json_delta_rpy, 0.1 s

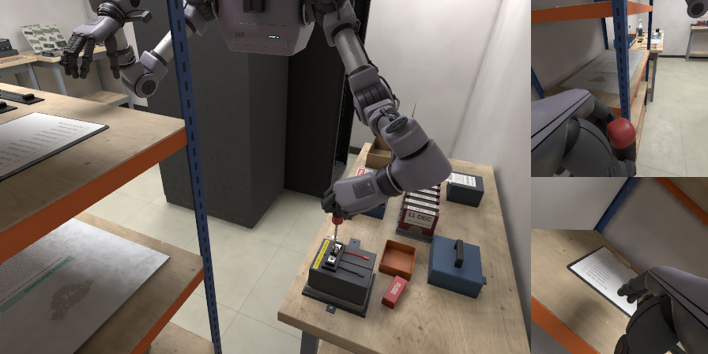R 536 -224 543, 26 -1 -97, 97 5 26, 96, tips 15 -12 123, 26 105 124, 5 106 125, -16 106 122, -40 102 103. L 491 390 293, -43 -28 -86, -53 85 -1, 24, tips 16 -26 124, 22 -66 125, 5 -65 125, -12 -43 56, -28 -40 51. Base. Camera 1144 476 755, -79 -33 -52, -39 92 0

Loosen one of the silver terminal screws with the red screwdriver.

{"left": {"position": {"x": 0.0, "y": 0.0, "z": -4.0}, "grip": 0.10}}
